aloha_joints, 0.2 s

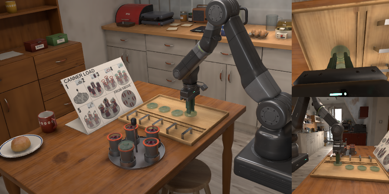R joints 4 41 94 0 45 -4, 518 -99 813, 0 0 -100, 0 100 0, 23. Torso joints 392. Base. Camera -292 1112 1536, 62 -68 -40, -76 -65 -8
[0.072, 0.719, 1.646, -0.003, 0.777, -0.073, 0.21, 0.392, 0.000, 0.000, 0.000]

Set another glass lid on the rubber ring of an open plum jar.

[0.013, 0.642, 1.602, -0.003, 0.900, -0.014, 0.00, 0.392, 0.000, 0.000, 0.000]
